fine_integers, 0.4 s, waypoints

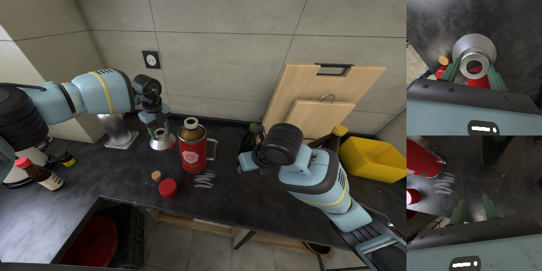R 468 -136 156, 32 10 -94, 27 -96 -1, 38. L 629 213 167, 0 0 -100, 79 -62 0, 62. Base. Head 3 43. Camera 192 4 568, 73 3 -68, 5 -100 0
46825,-13639,15629,-30184,-4119,-5148,3833,62927,21279,16694,-28233,-13733,-37,6151,0,0,0,462,7520

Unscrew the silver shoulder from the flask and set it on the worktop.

46829,-13641,15645,-30186,-4117,-5153,3833,63075,22211,8753,-29637,-10366,1,5160,1,2,0,444,7513
